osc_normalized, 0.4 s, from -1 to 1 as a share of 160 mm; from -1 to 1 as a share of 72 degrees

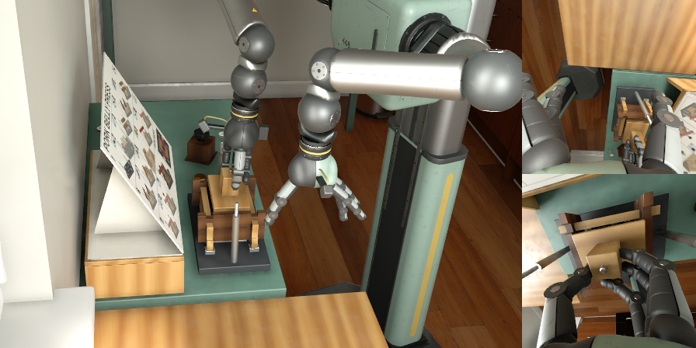R 451 47 160, 10 4 -99, -37 -93 -8, 35, tips 0 -28 145, 23 22 145, 0 25 146, -23 -8 140. L 413 310 223, 0 0 -100, 96 -27 0, 126, tips 0 76 145, 23 -102 129, 0 -74 147, -23 -102 129. Base. Camera 1033 1304 1078, -38 -74 -55, -91 42 6

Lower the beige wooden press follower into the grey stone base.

[0.015, -0.020, 0.020, 0.052, -0.007, -0.013, 0.69, 0.000, 0.000, 0.000, 0.000, 0.000, 0.000, 0.000, 0.000, 0.000, 0.000, 0.000, 0.000, 0.000, -0.002, 0.001, 0.000, 0.000, 0.000, -1.00, 0.000, 0.000, 0.000, 0.000, 0.000, 0.000, 0.000, 0.000, 0.000, 0.000, 0.000, 0.000, 0.000, 0.000, 0.000]
